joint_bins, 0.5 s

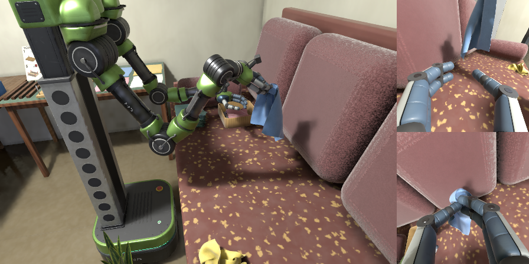R joints 16 25 124 53 -87 99, 667 -264 1101, 83 1 -56, -16 -95 -25, 0, tips 0 -11 144, 12 0 145, -12 1 146. L joints -5 20 81 86 -95 14, 639 -50 921, 51 -85 -11, -86 -51 0, 34, tips 0 26 145, 12 -25 146, -12 -25 146. Torso joints 519. Base. Camera 322 -1043 1454, 9 83 -55, 99 -14 -5

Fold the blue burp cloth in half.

110 127 133 115 128 114 0 128 128 128 128 128 128 128 128 128 128 128 128 128 128 128 69 128 128 128 128 128 128 128 128 128 128 128 128 128
